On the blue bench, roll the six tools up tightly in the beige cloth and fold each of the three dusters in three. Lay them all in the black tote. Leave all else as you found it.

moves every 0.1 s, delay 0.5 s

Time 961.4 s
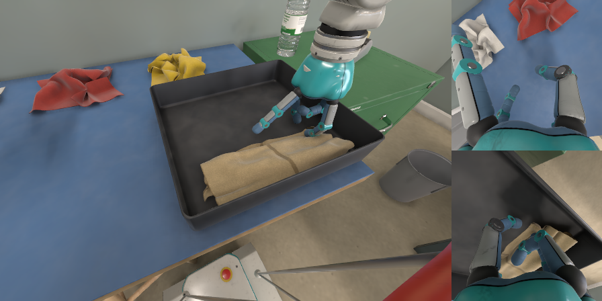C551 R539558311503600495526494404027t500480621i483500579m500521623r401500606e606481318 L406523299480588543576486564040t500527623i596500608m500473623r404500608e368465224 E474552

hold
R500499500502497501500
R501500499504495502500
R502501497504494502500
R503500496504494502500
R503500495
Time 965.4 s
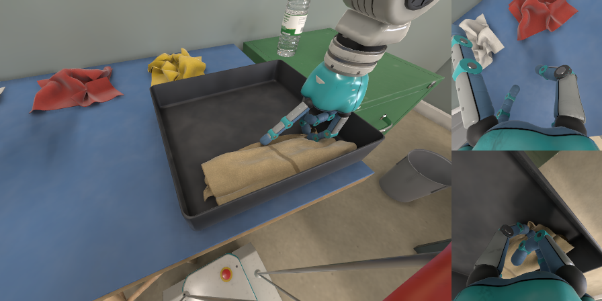C551 R541560307499600501535502406000t500495621i483500579m500508622r401500606e609482316 L406523299480588543576486564040t500527623i596500608m500473623r404500608e368465224 E474552

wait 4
R500498500
R500496500
R500495500
R499494500
R499494500
R499494501
R499494502
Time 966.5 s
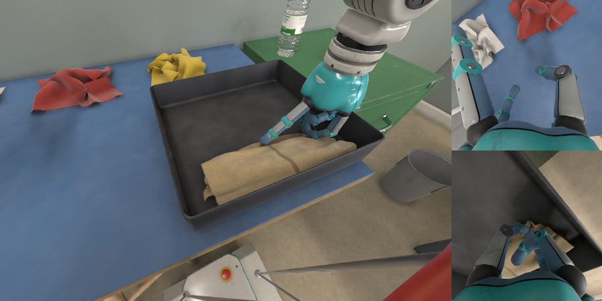C551 R541559308499600501535502406000t500495621i483500579m500504619r401500606e609481317 L406523299480588543576486564040t500527623i596500608m500473623r404500608e368465224 E474552

R499494502
R499495501
R499496501
R499496501
hold
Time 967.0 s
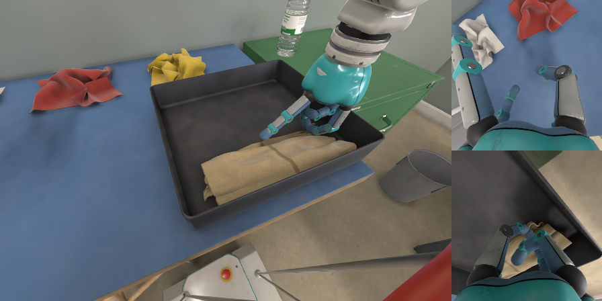C551 R541556308499600501535502406000t500495621i483500579m500504619r401500606e608480317 L406523299480588543576486564040t500527623i596500608m500473623r404500608e368465224 E474552

R500498500
hold
hold
Rr505500504
Rr515500512
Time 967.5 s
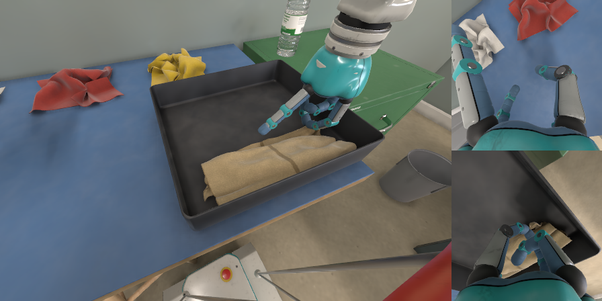C551 R540555309499600501535502406000t500495621i483500579m500504619r401500606e608479317 L406523299480588543576486564040t500527623i596500608m500473623r404500608e368465224 E474552

Rr519500514
Rr520500512
hold
Rr509500504
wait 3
Lt500496500i494500505m500504500r498500498
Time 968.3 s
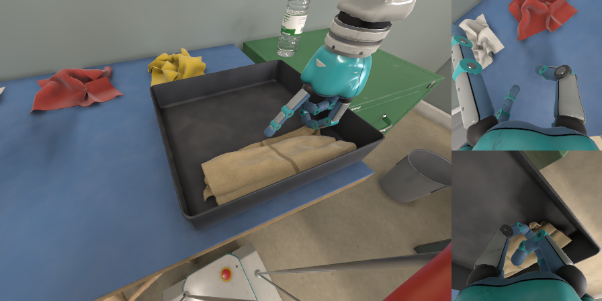C551 R540555309499600501535502406000t500495621i483500579m500504619r421500621e608479317 L406523299480588543576486564040t500527623i596500608m500473623r404500608e368465224 E474552

Li485500511
Lt500497500
Li480500512
Li479500510
Li478500509
Li478500507
